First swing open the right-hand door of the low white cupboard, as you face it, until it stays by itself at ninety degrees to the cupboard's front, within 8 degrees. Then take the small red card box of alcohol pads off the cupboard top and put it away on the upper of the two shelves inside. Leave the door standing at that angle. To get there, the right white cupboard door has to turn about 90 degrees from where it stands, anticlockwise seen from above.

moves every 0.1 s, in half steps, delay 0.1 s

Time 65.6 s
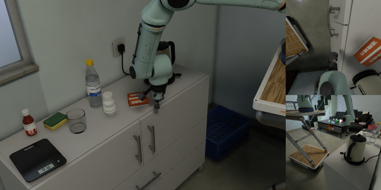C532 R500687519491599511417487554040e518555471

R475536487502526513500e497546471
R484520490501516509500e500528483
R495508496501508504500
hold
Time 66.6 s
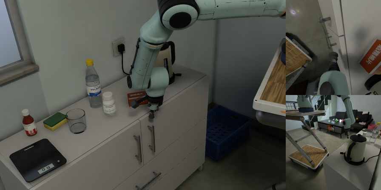C532 R495694516485598514430479569040e518566464

R502496501
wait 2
R501506503
R501518509
R501536515
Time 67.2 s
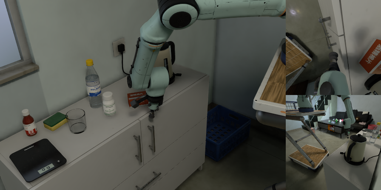C532 R495694517485598514430480569040e517567465

R500548519
R500550517
R500544511
R499532502
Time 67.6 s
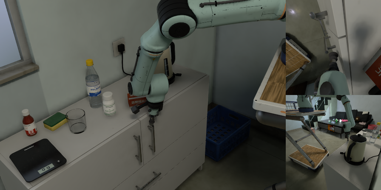C532 R495704520486598514430480569040e517576469

R496522494
R500510487
R511502481499502502500e499496496
R525502471497504503500
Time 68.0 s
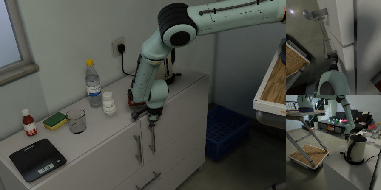C532 R494710520485598515430479568040e518581469

R541502464497508503500
R557498453494514504500e498460542
R571496445492520504500e498474499
R575496446492522504500
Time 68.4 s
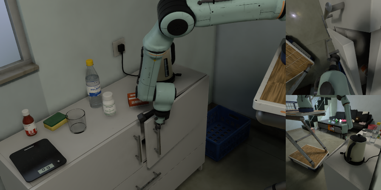C532 R503709513484598513435479574040e517574475

R570496453492520506500
R556498463494514504500e507516434
R545498469497510503500
R533498478497506503500
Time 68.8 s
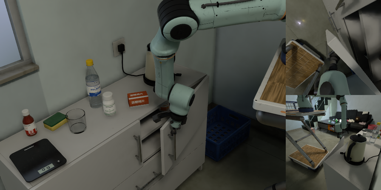C532 R517709503482598510447482583040e518575463

R519498483
R508500490
hold
R500498494
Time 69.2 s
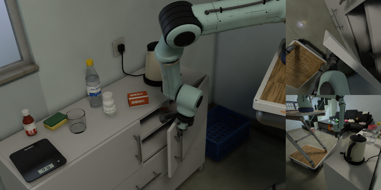C532 R522709501482598510449482584040e518577458

hold
hold
R499490497
R500476500499502502500
R502454501497504501500
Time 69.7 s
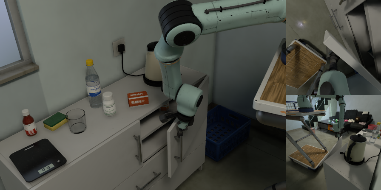C532 R522708501481598510449482584040e518576458

R504434499498506499500
R509418510496510499500
R512412526494516500500
R516440557493520502500e502442571
